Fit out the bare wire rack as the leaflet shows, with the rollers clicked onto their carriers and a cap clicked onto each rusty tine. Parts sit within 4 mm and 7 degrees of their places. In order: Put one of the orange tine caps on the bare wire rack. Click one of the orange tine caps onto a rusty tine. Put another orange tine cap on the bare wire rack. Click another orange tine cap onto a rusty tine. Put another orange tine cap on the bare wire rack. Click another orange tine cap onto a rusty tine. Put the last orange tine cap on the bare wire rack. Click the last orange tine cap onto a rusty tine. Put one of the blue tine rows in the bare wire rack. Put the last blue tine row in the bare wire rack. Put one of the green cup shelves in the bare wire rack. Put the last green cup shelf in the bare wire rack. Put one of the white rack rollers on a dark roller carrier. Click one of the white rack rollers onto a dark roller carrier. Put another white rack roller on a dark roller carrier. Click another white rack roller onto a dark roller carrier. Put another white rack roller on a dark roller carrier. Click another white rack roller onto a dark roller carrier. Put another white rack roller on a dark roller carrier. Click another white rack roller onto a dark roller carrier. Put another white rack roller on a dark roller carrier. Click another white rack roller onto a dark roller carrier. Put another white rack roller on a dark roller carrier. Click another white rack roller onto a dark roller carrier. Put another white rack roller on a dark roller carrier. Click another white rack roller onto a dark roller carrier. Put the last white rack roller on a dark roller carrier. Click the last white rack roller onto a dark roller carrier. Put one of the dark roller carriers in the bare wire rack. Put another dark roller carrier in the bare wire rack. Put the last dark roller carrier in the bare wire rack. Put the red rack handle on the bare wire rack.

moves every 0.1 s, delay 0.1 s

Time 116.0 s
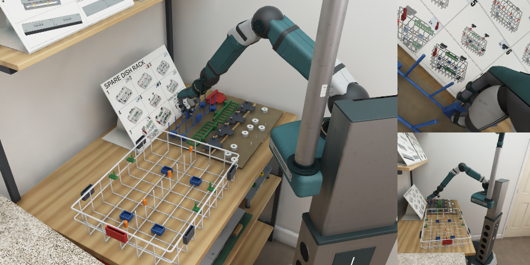C537 R486734606507599511417500556006t515534624i524555626m506557625e551616547

R501481500
R500490500
hold
hold
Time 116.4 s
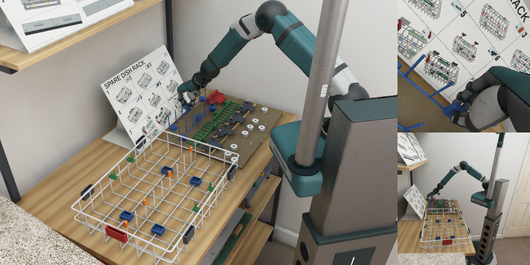C537 R487728606507599511417500556006t515534624i524555626m506557625e553611545

hold
R492487493500499501500
R483474486501497501500
R477464480501495502500
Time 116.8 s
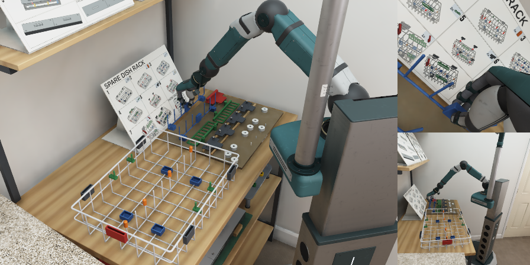C537 R485726605507599511417499556006t515534624i524555626m506557625e553610544

R474463476502494502500
R470465472501494503500
R468470469501493503500
R466477464501492502500
